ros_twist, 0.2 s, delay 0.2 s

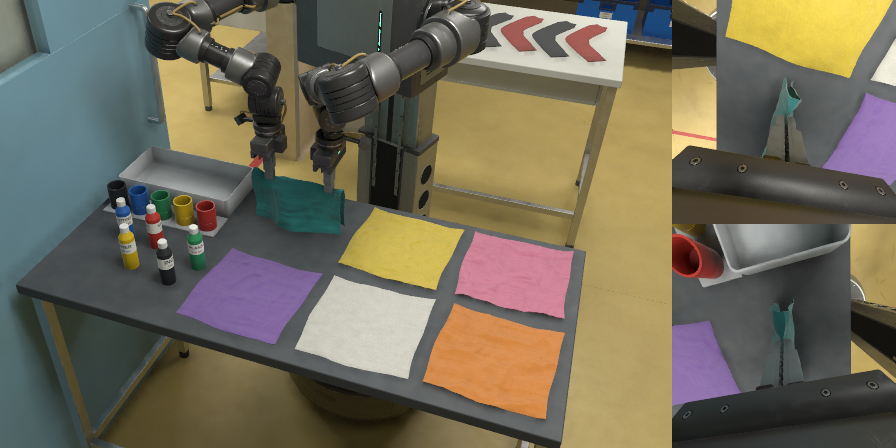R 339 -103 136, 0 0 -100, -96 -28 0, 2. L 293 52 135, 0 0 -100, 96 29 0, 2. Base. Camera 1478 931 1142, -64 -47 -61, -59 80 1

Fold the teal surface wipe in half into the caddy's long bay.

right_twist: {linear: {x: 0.059, y: 0.016, z: -0.036}, angular: {x: 0.00, y: 0.00, z: 0.00}}
right_gripper: {position: 0.000}
left_twist: {linear: {x: 0.060, y: 0.017, z: -0.037}, angular: {x: 0.00, y: 0.00, z: 0.00}}
left_gripper: {position: 0.000}
cmd_vel: {linear: {x: 0.000, y: 0.000}, angular: {z: 0.00}}
